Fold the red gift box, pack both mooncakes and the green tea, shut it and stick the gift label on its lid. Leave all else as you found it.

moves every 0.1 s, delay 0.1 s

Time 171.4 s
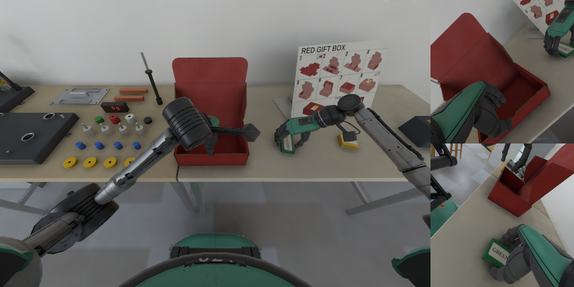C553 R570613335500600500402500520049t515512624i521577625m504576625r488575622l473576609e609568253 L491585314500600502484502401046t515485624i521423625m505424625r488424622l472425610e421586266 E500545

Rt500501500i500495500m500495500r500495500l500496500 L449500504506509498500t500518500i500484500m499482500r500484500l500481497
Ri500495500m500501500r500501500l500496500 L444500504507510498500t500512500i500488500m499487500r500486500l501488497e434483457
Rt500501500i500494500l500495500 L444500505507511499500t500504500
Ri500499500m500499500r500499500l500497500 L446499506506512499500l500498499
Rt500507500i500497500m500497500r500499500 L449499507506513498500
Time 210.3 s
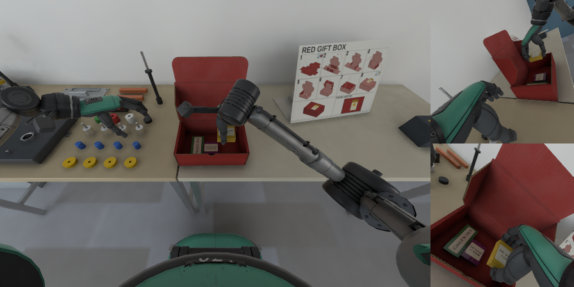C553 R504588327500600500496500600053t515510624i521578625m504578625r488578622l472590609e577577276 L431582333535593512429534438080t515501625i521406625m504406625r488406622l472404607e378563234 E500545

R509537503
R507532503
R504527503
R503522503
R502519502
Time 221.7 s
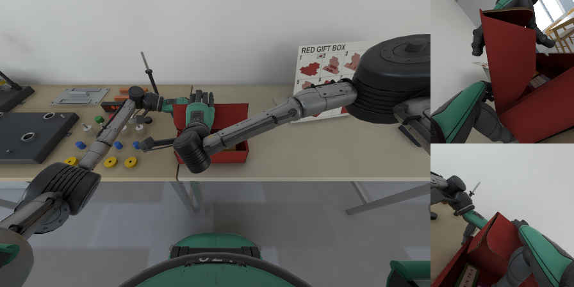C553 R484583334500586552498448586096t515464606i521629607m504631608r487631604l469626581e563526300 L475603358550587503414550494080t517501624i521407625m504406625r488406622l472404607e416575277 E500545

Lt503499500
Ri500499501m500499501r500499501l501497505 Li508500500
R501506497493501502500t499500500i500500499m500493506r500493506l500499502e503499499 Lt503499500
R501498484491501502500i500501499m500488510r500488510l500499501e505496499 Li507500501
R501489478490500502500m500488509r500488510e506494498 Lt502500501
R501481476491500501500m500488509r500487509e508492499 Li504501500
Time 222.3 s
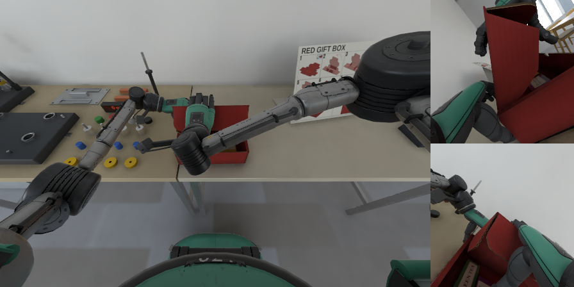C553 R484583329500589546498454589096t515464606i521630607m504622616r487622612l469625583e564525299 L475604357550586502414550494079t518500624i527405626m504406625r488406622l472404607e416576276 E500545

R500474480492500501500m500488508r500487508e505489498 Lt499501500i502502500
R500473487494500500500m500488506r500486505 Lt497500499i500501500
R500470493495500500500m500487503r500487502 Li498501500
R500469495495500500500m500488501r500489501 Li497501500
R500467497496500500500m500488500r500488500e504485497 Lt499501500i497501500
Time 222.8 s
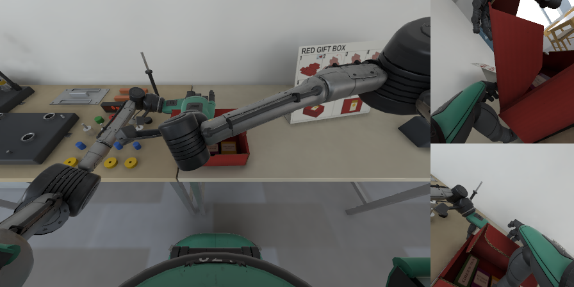C553 R484569321500593536499464593096t515464606i521630607m504602625r488601621l469625583e567519298 L475604356550587502414550496079t516500624i527406626m504406625r488406622l472404607e416576276 E500545

R500467498496500500500m500488500r500488500e504485497 Li495500500
R500466502496500500500m500488500r500489500e503484496 Li496499500
R500466507496500500500t500508506i500495504m499500500r500516500 Li497499500
R500471513496500500500t500501501i500499501m500501500r500514501
R500480519495500500500t500504505i500495505m500497500r500498499l502496505
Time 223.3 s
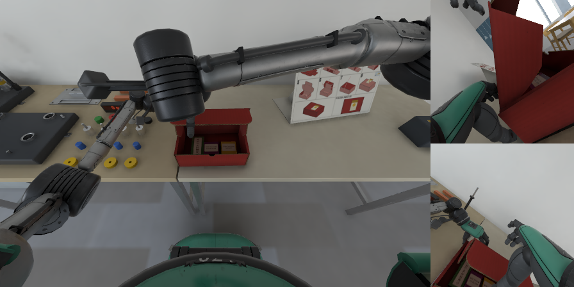C553 R484552323499596529499471596096t515467609i521628609m504589625r488598623l469625583e569512296 L475604356550587502414550496080t515501624i521406625m504406625r488406622l472404607e416576276 E500545

R500490526496500500500t500508507i500491508m500495500r500491499l503491510
R500500531496500500500t500511508i500487510m500496500r500491499
R500504524t500511506i500486509r500496500l501491509
R500503511t500511506i500486508r500495500l500490508
Rt500511505i500487506r500495500l500489508
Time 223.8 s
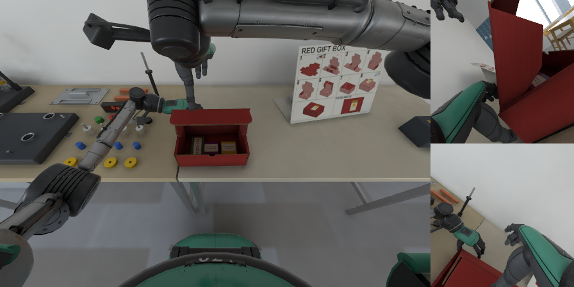C553 R484549335500598522499478597096t515480619i521613620m504585625r488589622l472614596e569513296 L475604356550587502414550496080t515501624i521405625m504406625r488406622l472404607e416576276 E500545

Rt500512505i500487504l500490507
Rt501513503i500490502l500491506
Rt500510501i500491500l500493504
Rt500511500i500489500l500494503
Rt500511500i500489500l501492503
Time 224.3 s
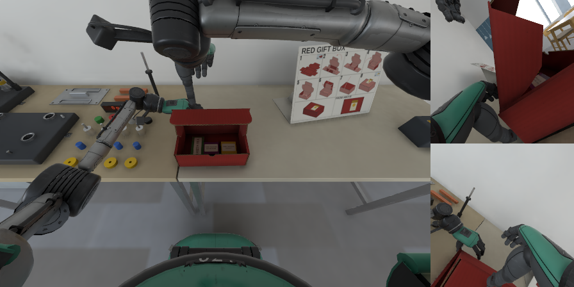C553 R484549335500597523499477597076t515498625i521594625m504585625r488585622l472599605e569513296 L475604356550587502414550496080t515501624i521405625m504406625r488406622l472404607e416576276 E500545

Rt500510500i500495500l501491503
Rt500504500i500496500l500492502
Rt500502500i500499500m500499500
R500503497t501515499i500491500m500495499
R501512491t500501500i500499500m500499500
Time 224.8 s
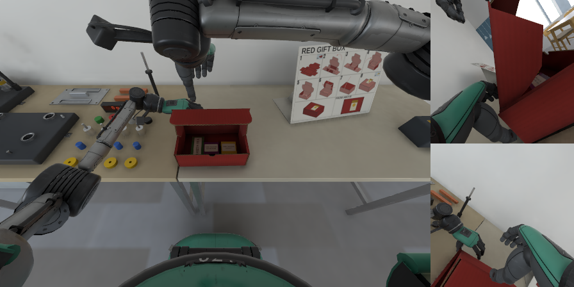C553 R484549335500597523499477597061t515509625i521585626m504584625r488585622l472587609e570513296 L475604356550587502414550496080t515501624i521405625m504406625r488406622l472404607e416576276 E500545

R501519485501499500500m500501500e503503500
R501521483502499500500e502504500
R501521483503499500500
R501521482503499500500m500501500
R500522481503500500500
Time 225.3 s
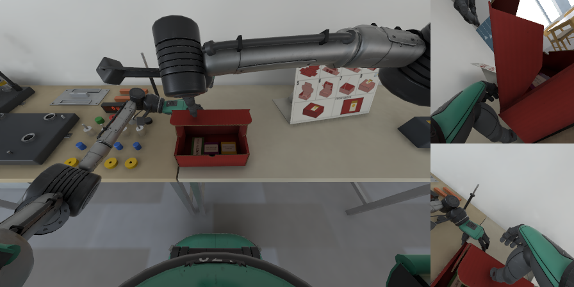C553 R484560327499597526497474597060t515509625i521584625m504584625r488585622l472587609e570517297 L475604357550587502414550496080t515501624i521405625m504406625r488406622l472404607e416576276 E500545

R500521482503500500500
R500520483504500500500
R501518485504500500500
R500517487504500500500e494505503
R500516489505500500500e493504503
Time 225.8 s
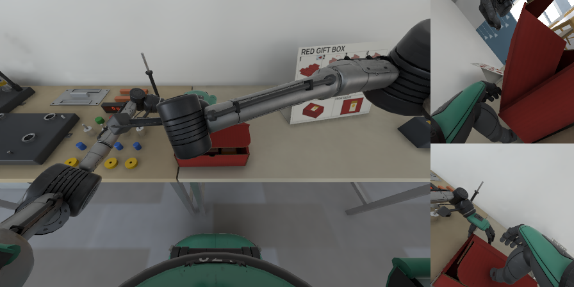C553 R485570318499595532497468595060t515509625i521584625m504584625r488585622l472587609e568521298 L475604356550587502414550496080t515501624i521405625m504406625r488406622l472404607e416576276 E500545

R500516491506500500500e490505502
R500516494508500500500
R500515498508500500500
R500509507506500500500
R499502515504500500500
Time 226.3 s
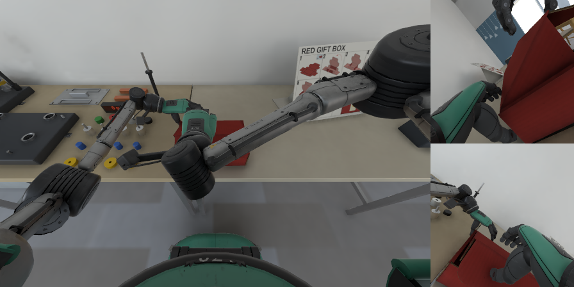C553 R485577316499590543498457590061t515508624i521584625m504584625r488585622l472587609e564524299 L475604356550587502414550496080t515501624i521405625m504406625r488406622l472404607e416576276 E500545

R500497518
R500495518500500500500t500503500
R500495519499500500500e507494499
R500497516499500500500t501506500
R500499510t501507500
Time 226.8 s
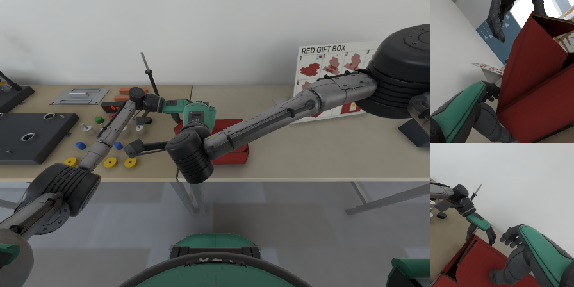C553 R484575324499590544497456590064t515505624i521584625m504584625r488585622l472587609e566522299 L475604356550587502414550496080t514501624i520405625m504406625r488406622l472404607e416576276 E500545

Rt501508500 Li501501500
Rt501508500 Lt502499501
Rt501508500
Rt502508500 Li502500500
R500501503t502508500
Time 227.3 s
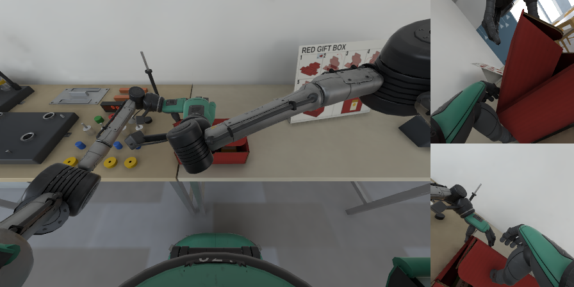C553 R484575325499590543497456590061t514508624i521584625m504584625r488585622l472587609e566521298 L475603356550587502414550495080t514501625i520406625m504406625r488406622l472404607e416576276 E500545

R500501505 Lt501501500
R500501506 Lt501497500i501503500m500501500
Lt501492501i500505501m501503500
R500501503 Lt501491501i500505501
Rt502506501 Lt501495500i501503501m500501500
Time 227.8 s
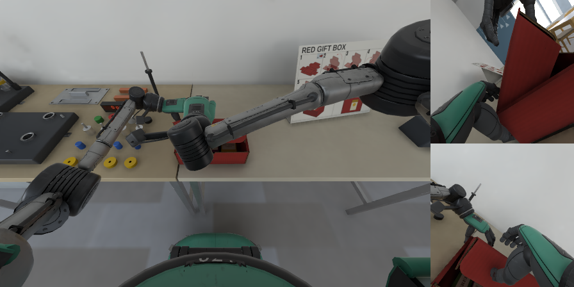C553 R484575327499590544497456590059t515510624i521584625m504584625r488585622l472587609e567521298 L475603356550587502414550495074t514496625i520408626m504408625r488406622l472404607e416576276 E500545

Lt501500500i501501500
Rt502505501 Lt501502500i501500500m500499500
Lt501503500i501500500
Rt502504500 Lt502503500i501500500m500499500
R500502502499501500500 Li501499500m500499500
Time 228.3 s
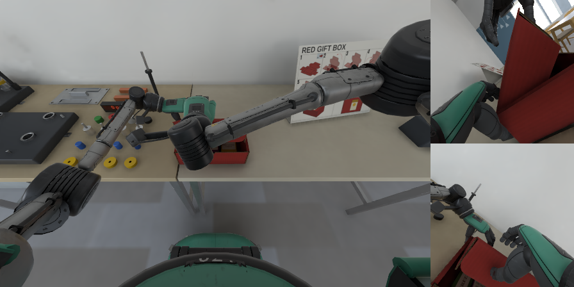C553 R484575327499590544497456590058t515511625i521584625m504584625r488585622l472587609e567521298 L475603356550587502414550496074t513496625i520407626m504407625r488406622l472404607e416576276 E500545

R500505503493501500500t502503500
R500509503487500500500 Lt501502499m500499500
R500511503486500500500
R500512502488500500500t502503500e503503499 Lt501500500i501501500
R500512502492500500500 Lt501500500i501500500
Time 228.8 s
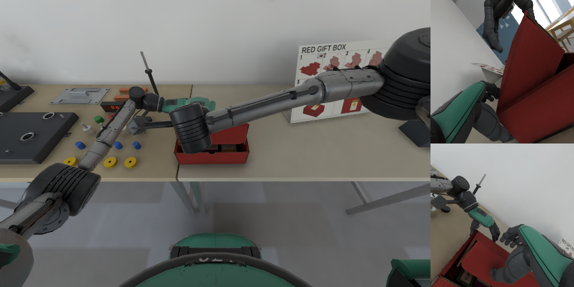C553 R484579327499597526497474597060t515509625i521584625m504584625r488585622l472587609e569524298 L475604356550587502414550495076t514498625i520407626m504406625r488406622l472404607e416576276 E500545

R500512501496500500500 Lt501501500
R500514498501500500500
R500513497505500500500
R500512496506500500500t501508500
R500511495506500500500
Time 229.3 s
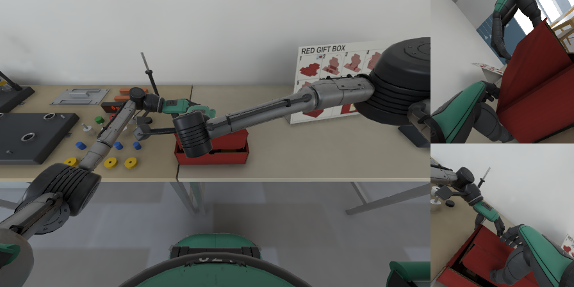C553 R484585326499597526497474596063t515507624i521584625m504584625r488585622l472587609e568526298 L475604357550587502414550495076t514498625i520407625m504406625r488406622l472404607e416576277 E500545

R500512495 Lt501502500
R500511496t501508500
R500507498t501508500
hold
hold
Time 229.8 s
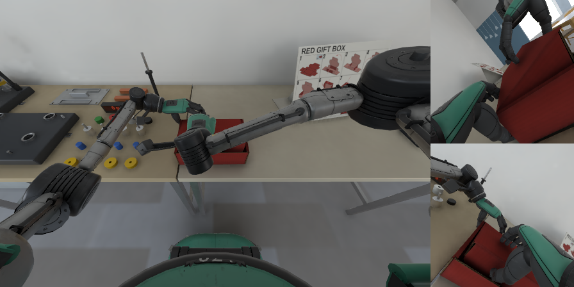C553 R484590324499595530497470595060t515509624i521584625m504584625r488585622l472587609e567529299 L475604357550587502414550496078t513499625i520407625m504406625r488406622l472404607e416576276 E500545

R500500501i500501500
R500500500497501500500t501500501i500506500m500506500r500506500l500504500
R500499499494501500500t501493501i500512500m500511500r500511500l500509498e502497500 Li501499500
R500501499491500500500t501487501i500513500m500514500r500513500l500510496
R500502498490500500500t501488500i500509500m500509500r500509500l500507497
R500503496490500500500t500492499 Lt501500500
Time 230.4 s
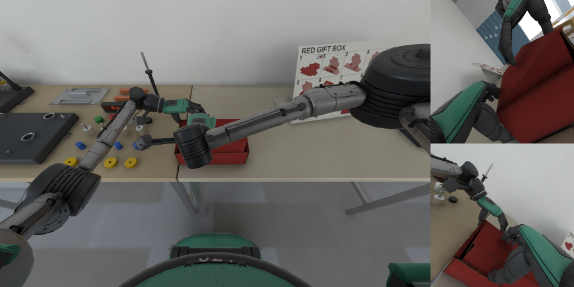C553 R484590323499598520497480598084t516498626i521597626m504597625r488597622l473595607e568528298 L475604356550587502414550496078t514500625i520406625m504406625r488406622l472404607e416576276 E500545

R500504496491500500500t499498499
R500506496492500500500
R500507495492500500500 L499500501
R500509496494500499500 L492499506500497500500
R500508496i500499500 L484497512500493500500
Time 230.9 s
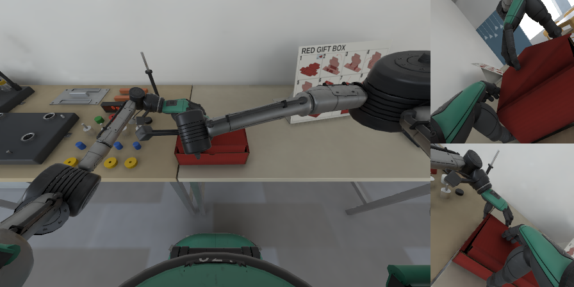C553 R484592320500600506498494600092t515494624i521600625m504602625r488600622l472599605e569530298 L475604357550587502414550495078t515499625i521406625m504406625r488406622l472404607e416575276 E500545

R501499491500500500500i500498500m500497501e500496500 L476495510500490500500t500501500
R501490484503500500500m500496501 L471494505501488500500
R501489478504500500500m500498500 L463492500501485500500
R500495474504499500500i500501500 L457489498500484500500
R500501478m500501500 L458486497500484500500e470500473
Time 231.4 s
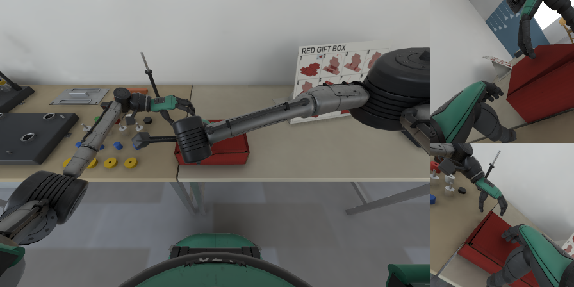C553 R485590313500600509497491600089t515494624i521598626m504598625r488600622l472599605e568529298 L460601360548587514416550477079t515500625i521406625m504406625r488406622l472404607e406577268 E500545

R500505485501500500500 L464485496499484501500
R500508492 L471483490497485503500
R500512496 L476480484495486505500
R500513498 L481478476492487506500
R500512499e497504500 L484476470490488507500
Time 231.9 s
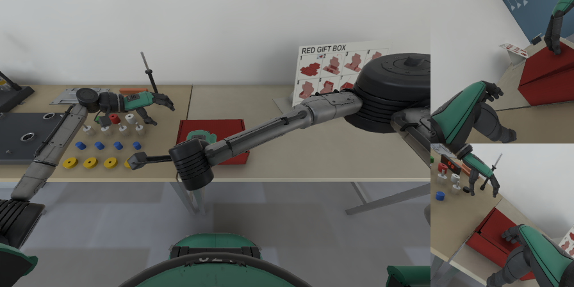C553 R485594307500599511497489599090t515494624i521599625m504599626r488600622l472599605e566532299 L443592355538590521424544452079t515500625i521406625m504406625r488406622l472404607e390573253 E500545

R500507500e498501500 L490476466489490508500
R500503500m500499500e499500500 L495477467489492508500
Re501500500 L498486479492495505500
L499494492
Rm500498500
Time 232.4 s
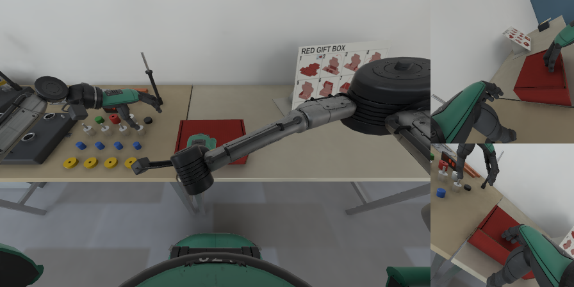C553 R485597307500599511497489599091t515494624i521599625m504601625r488600622l472599605e565532299 L438583341525596511428526436079t515500625i521406625m504406625r488406622l472404607e380562246 E500545

Rm500498500
R501499500
R501489500501500500500m500498501
R501477501503500501500
R506472505502499500500 L500500500
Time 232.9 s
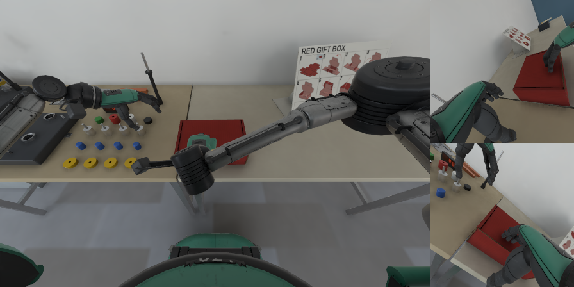C553 R485594307500599512497488599090t515494624i521599626m504599625r488600622l472599605e566530299 L438583341525596511428526436079t515500625i521406625m504406625r488406622l472404607e380562245 E500545

R514474510501498500500m500501500e520483495
R524477518500497500500
R532480525500496500500
R536484529500495500500
R535487528500496500500
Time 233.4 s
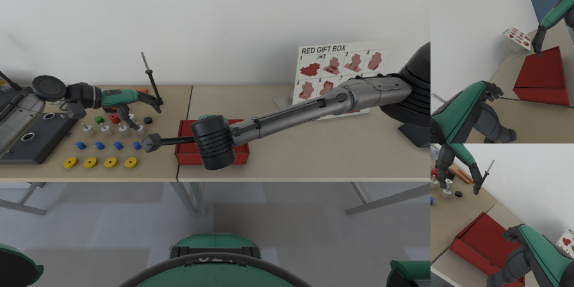C553 R496582316499599514492486599090t515494624i521599626m504599626r488600622l472599605e585523293 L438583341525596511428526436079t515500625i521406625m504406625r488406622l472404607e380563245 E500545

R522492518500497500500
R508497507
hold
hold
R500500499
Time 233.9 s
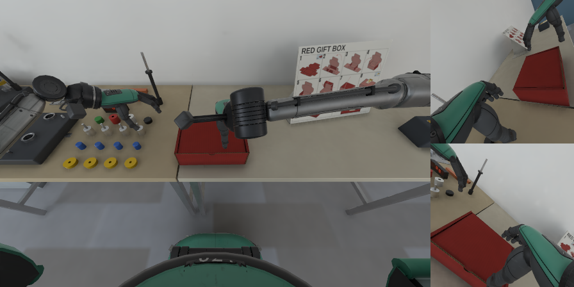C553 R503579323498599514488486598090t515494624i521599626m504599626r488600622l472599605e592523289 L438583341525596511428526436079t515500625i521406625m504406625r488406622l472404607e380563245 E500545

B500497500
B500492500
B500487500
B500481500
B500475500
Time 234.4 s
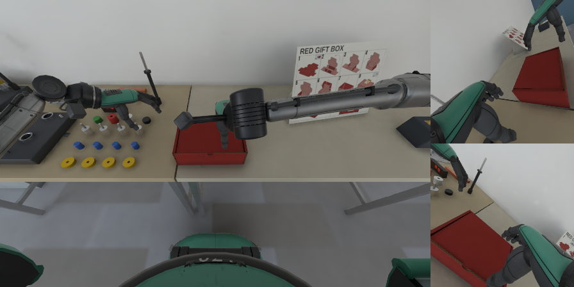C553 R503579322498599514488486598090t515494624i521599626m504599626r488600622l472599605e593523289 L438583341525596511428526436079t515500625i521406625m504406625r488406622l472404607e382562245 E500545

B500470501
L502499500 B499465501
B499460500
B499456500
B500452501
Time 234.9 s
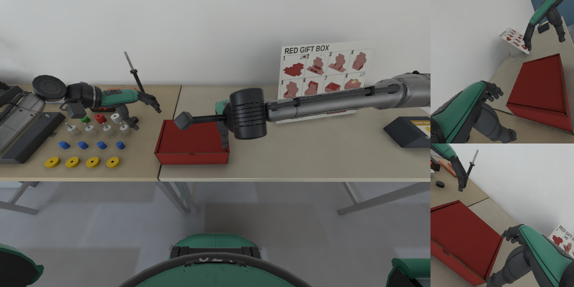C553 R503579322498599514488486598090t515494624i521599626m504599626r488600622l472599605e595523289 L439583341525596511428526436079t515500625i521406625m504406625r488406622l472404607e383563245 E500545

B500447501
B500443500
B499440500
B499438501
B499435501
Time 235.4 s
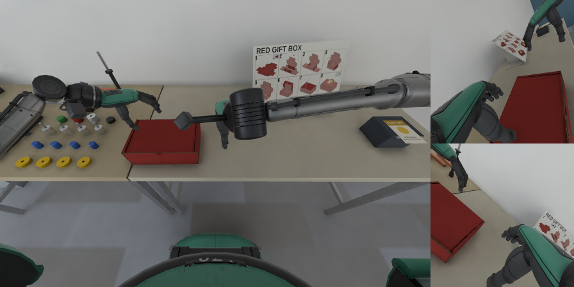C553 R503579322498599514488486598090t515494624i521599626m504599626r488600622l472599605e595523289 L438583341525596511428526436079t515500625i521406625m504406625r488406622l472404607e384563245 E500545

B499433501
B499431501
B500430501
B500429500
B499429500
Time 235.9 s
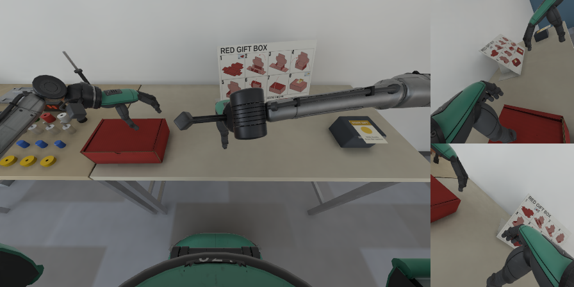C553 R503579322498599514488486598090t515494624i521599626m504599626r488600622l472599605e596523289 L438583341525596511428526436079t515500625i521406625m504406625r488406622l472404607e384563246 E500545

B499429501
B499429501
B499431501
B499432500
B500434501
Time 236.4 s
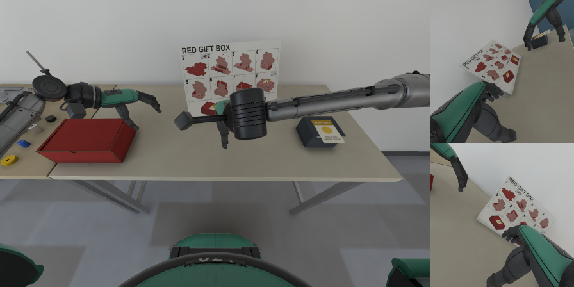C553 R503579322498599514488486598090t515494624i521599626m504599626r488600622l472599605e595523289 L438583341525596511428526436079t515500625i521406625m504406625r488406622l472404607e384563245 E500545

B500436501
B500440501
B499443500
B499446500
B499450500
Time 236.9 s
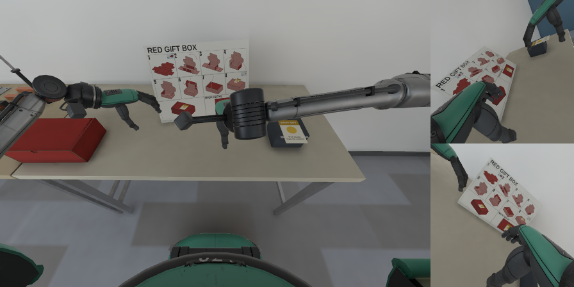C553 R503579322498599514488486598090t515494624i521599626m504599626r488600622l472599605e594523288 L438583341525596511428526436079t515500625i521406625m504406625r488406622l472404607e383562245 E500545

B500455501
B500459501
B500463501
B499469500
B499474500
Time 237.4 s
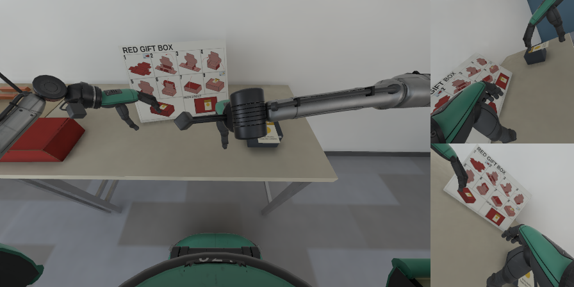C553 R503579322498599514488486598090t515494624i521599626m504599626r488600622l472599605e593523288 L438583341525596511428526436079t515500625i521406625m504406625r488406622l472404607e381562245 E500545

B500479500
B500485500
B500491500
hold
hold
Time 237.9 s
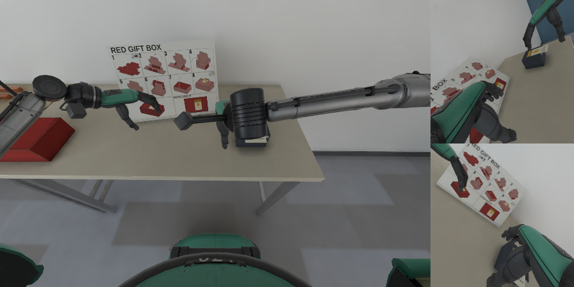C553 R503579322498599514488486598090t515494624i521599626m504599626r488600622l472599605e591523289 L438583341525596511428526436079t515500625i521406625m504406625r488406622l472404607e380562245 E500545

hold
R521501499498499499500t500505500i500495500m500495500r500495500l500496502 L520500493503495499500t500495500i500505500m500506500r500505500l500505502
R544503499495499499500t500511500i500489500m500489500r500489500l500491504 L541499487505490499500t500490500i500511500m500511500r500510500l500510503
R556503498494499499500t500511500i500489500m500488500r500489500l500490504 L553498482507487499500t500489500i500511500m500512500r500511500l500511502
R556503497494498499500t500511500i500489500m500488500r500489500l500489502e544501454 L553497482508487498500t500490500i500511500m500512500r500511500l500511500
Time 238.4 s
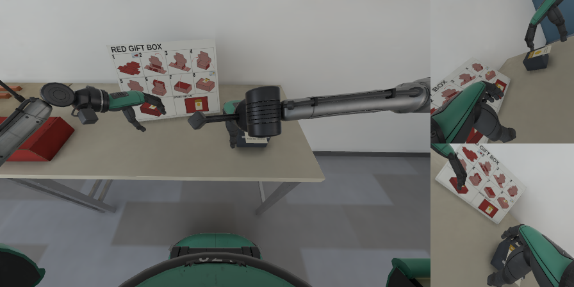C553 R512580322499599511487489599079t515500625i521593626m504594626r488594622l472595607e601524283 L447583338525596516433529432069t515496625i521411626m504412625r488411622l472409609e381563243 E500545

R553503497495498499500t500511500i500489500m500488500r500488500l500488501e539501451 L551499482508488497500t500490500i500512500m500512500r500512500l500511500
R551502498495498499500t500510500i500489500m500488500r500488500l500489500e533503450 L550499484507487497500t500490500i500512500m500511500r500512500l500511500
R552503498494498499500t500510500i500488500m500488500r500488500l500490500e528506449 L550500484507486498500t500490500i500505500m500505500r500505500l500505500
R554503498494498499500t500509500i500487500m500487500r500488500l500490500e523506449 L551498485508486498500t500501500i500501500m500501500r500504500l500503500
R554503497494499499500t500510500i500487500m500488500r500488500l500490500 L551498485508487498500t501492498i500507499m500504499
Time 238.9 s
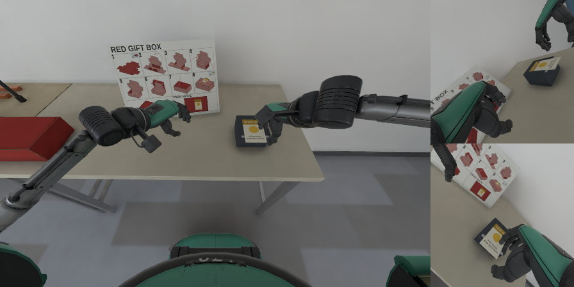C553 R542581320500600500483500599040t515518625i521573626m504572626r488573622l473575610e622526252 L476582330522591536454542422035t515479625i521428626m504429625r488428622l473427609e395582243 E500545

R553503497494499499500t500511500i500493500m500494500r500494500l500496500 L550499484508487498500t500498500i500503500m500502500
R552503498494498498500t500503499i500496499m500498499r500495500l500495500 L549499484508486499500t501494499i500503499
R552503497494498498500t501515496i500490497m500494498 L549499485507486499500t501486497i500506498m500503499
R552503497494498499500t500504500i500499500m500498500 L550499485507486499500t500500501i500498500m500499500
R549503498494498499500t500507498i500497499m500499499 L551499485508487498500t499504501m500499500
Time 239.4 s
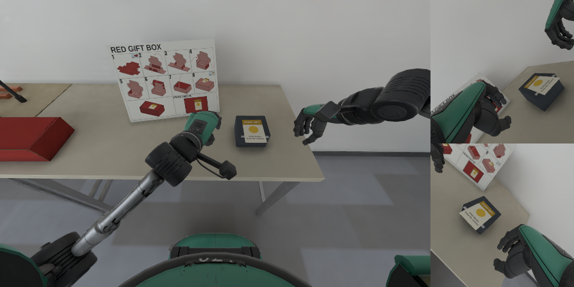C553 R570583319502600490481510598011t516533623i521558624m504561624r488563622l472565610e626529231 L502582322515584552475554419019t516468623i521436624m504433625r488430622l473428609e427599242 E500545

R531502499t499495502i500504502m500502501 L551499485508487498500
R512500499t499497501i500503501 L551499485508487499500t500503500e554502497
R501500500 L550499484507487499500e550496508
L547498485507488498500e542491520
L530499491505493499500e525492518
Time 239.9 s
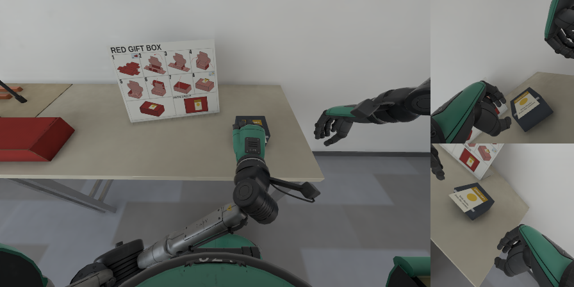C553 R581584318503599487480514597016t515531624i521562626m504562625r488562622l472565610e626530228 L528581314503576565496565424030t515476624i521431625m504431625r488430622l473428609e454599244 E500545

Le508496509
hold
hold
hold
hold
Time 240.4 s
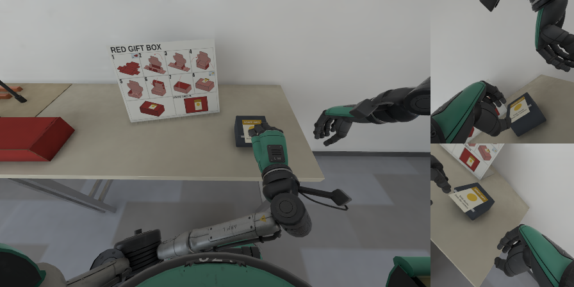C553 R581584318503599487480514597016t515531624i521562626m504562625r488562622l472565610e627530228 L533581313501574567499567426030t515476624i521431625m504431625r488430622l473428609e456598246 E500545

hold
R500499500
hold
L500499500
hold
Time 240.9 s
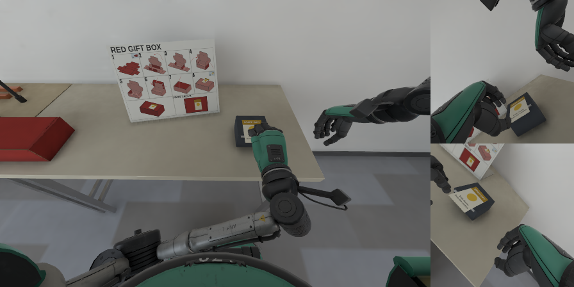C553 R581584318503599487480514597016t515531624i521562626m504562625r488562622l472565610e626530228 L533581313501574567499567426030t515476624i521431625m504431625r488430622l473428609e456598246 E500545

hold
L502512502507498500500e491499508
L503524505514498499500e485497516
L503529509517498500500e484497515
L502527512516499500500e491498511
L501524516516499500500e494497510
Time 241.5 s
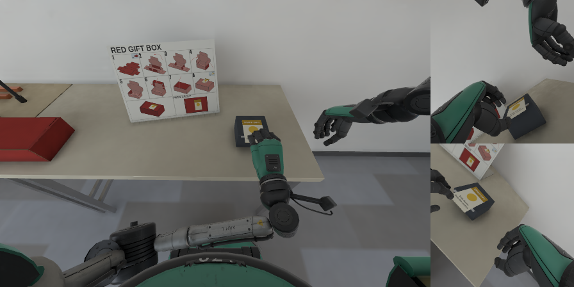C553 R581584318503599487480514597016t515531624i521562626m504562625r488562622l472565610e627530228 L534589316499560580501580440030t515476624i521430625m504431625r488430622l473428609e451597252 E500545

L500521519515500500500
L500513520509500500500
L500506519503500500500
L500501516
L499500512
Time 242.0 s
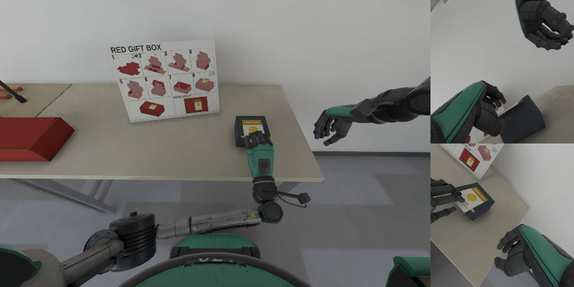C553 R581584318503599487480514597016t515531624i521562626m504562625r488562622l472565610e626530228 L534596326498545589501589455030t515476624i521430625m504431625r488430622l473428609e451595256 E500545

L499500506
hold
hold
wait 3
L501499499
hold
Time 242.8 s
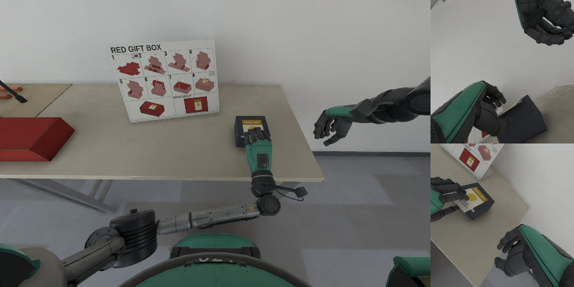C553 R581584318503599487480514597016t515531624i521562626m504562625r488562622l472565610e626530228 L534596329498546589501589454030t515476624i521430625m504431625r488430622l473428609e451595257 E500545

hold
L500500500
hold
Lt500498500i500502500m500502500r500504500l500503500
Lt500495500i500504500m500504500r500506500l500505500
Lm500504500r500506500l500505500
Lt500496500i500504500m500504500r500506500l500505500
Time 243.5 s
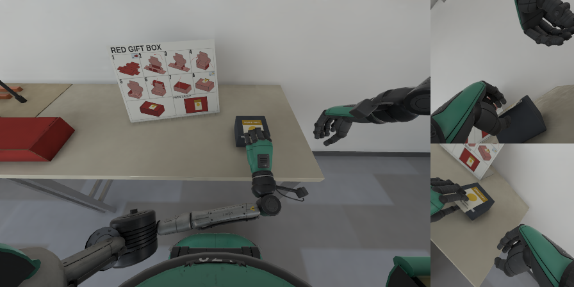C553 R581584318503599487480514597016t515531624i521562626m504562625r488562622l472565610e626530228 L534596329498546589501589454023t515472624i521434625m504434625r488435622l472432609e451595257 E500545

Lt500496500i500504500m500504500r500506500l500505500
Li500504500m500504500r500506500l500506500
Lt500496500i500504500m500505500r500506500l500506500
Lt500496500i500504500m500505500r500506499l500506500
Lt500496500i500504500m500505500r500506499l500506500
